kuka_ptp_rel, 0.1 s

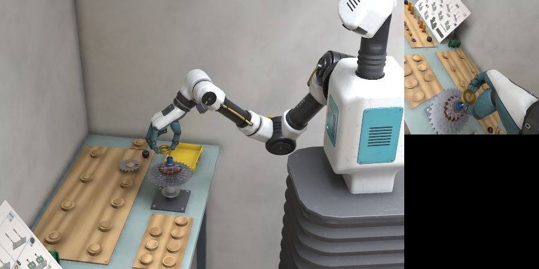R joints 18 25 118 31 -92 1, 491 -291 202, 5 2 -100, 97 24 5, 33, tips 15 21 124, 24 69 125, 6 69 125, -10 43 56, -22 41 51. Torso joints 366. Base. Camera 495 1291 1208, -6 -85 -52, -100 7 0

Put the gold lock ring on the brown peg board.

PTP_REL {A1 3.20, A2 -3.88, A3 -4.84, A4 -3.67, A5 0.74, A6 -2.82}
GRIP(17.2)
